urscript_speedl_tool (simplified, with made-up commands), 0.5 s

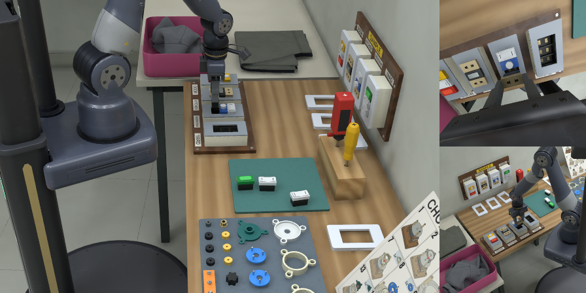R 0 836 1445, -1 100 0, 6 0 -100, 43. Base. Camera 943, 1 58 82, 100 -2 0

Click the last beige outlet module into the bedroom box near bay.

speedl(in_tool([0.000, 0.000, 0.015, 0.00, 0.00, 0.00]), a=5)
rq_move(179)
set_base([0.000, 0.000, 0.000])
